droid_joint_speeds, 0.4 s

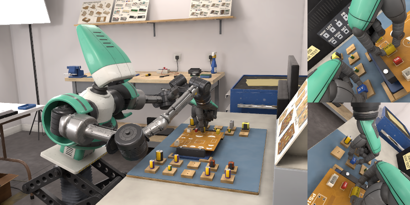R joints 99 13 -55 81 89 -85 -25, 550 84 913, 0 3 -100, 2 100 3, 9, tips 15 30 124, 15 62 126, 6 45 63, -10 43 56, -22 42 51. L joints 85 60 -46 130 59 -96 58, 521 188 887, 3 0 -100, -100 -2 -3, 5, tips 15 -32 125, 16 -60 126, 7 -44 75, -10 -40 66, -22 -39 59. Torso joints 96. Base. Camera 834 -1153 1282, -37 91 -20, 93 37 -3

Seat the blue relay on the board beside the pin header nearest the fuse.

[0.00, 0.00, 0.00, 0.00, 0.00, 0.00, 0.00, 1.00, 0.000, 0.000, 0.000, 0.000, 0.000, 0.000, 0.000, 0.000, 0.000, 0.000, 0.000, 0.000, 0.000, 0.000, 0.000, 0.00, 0.00, 0.00, 0.00, 0.00, 0.00, 0.00, 1.00, 0.002, -0.020, -0.007, 0.004, 0.029, -0.009, 0.000, -0.001, -0.013, 0.000, 0.000, -0.012, 0.002, 0.000, -0.009, 0.000, 0.000, 0.000, 0.000]
